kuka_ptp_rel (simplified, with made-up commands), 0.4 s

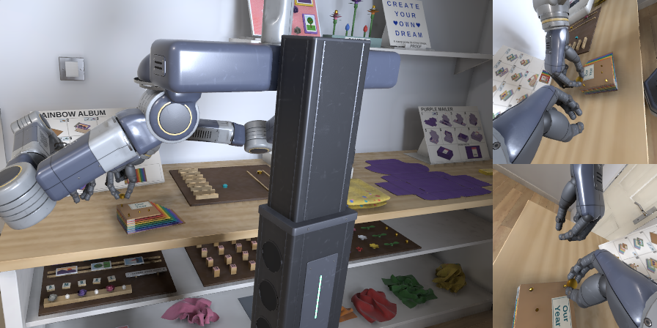R joints -7 62 -74 73 46 -61 20, 458 201 88, 0 0 -100, 55 84 0, 12, tips 15 32 124, 24 59 125, 6 60 125, -10 43 56, -22 41 51. L joints 81 63 -82 92 93 -76 -56, 438 318 108, 0 0 -100, -48 88 0, 10, tips 15 -34 125, 23 -59 125, 6 -59 125, -10 -40 66, -22 -40 59. Torso joints 582. Base. Camera -657 515 556, 79 -53 -30, -54 -84 6

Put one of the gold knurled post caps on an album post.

R: PTP_REL {A1 -0.71, A2 -1.33, A3 -0.58, A4 -1.42, A5 -1.83, A6 1.43, A7 0.55}
R: GRIP(0.3)
